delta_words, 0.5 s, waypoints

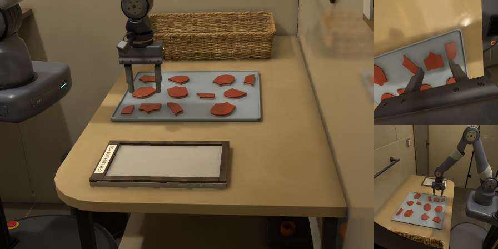R -134 485 1288, 0 100 0, -99 0 12, 62. Base. Camera 1355, -2 42 91, 100 5 0

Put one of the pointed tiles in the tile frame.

R right 9 down 45 away 4 tipaway 0
